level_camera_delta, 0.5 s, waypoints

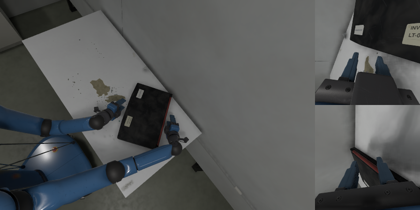R 251 1024 307, 4 53 84, -16 84 -52, 43. L -50 1024 394, 51 52 69, -13 84 -53, 43. Camera 1073, 15 92 36, 99 -16 0

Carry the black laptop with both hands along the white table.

R485519506500500502500 L511518496499501500500
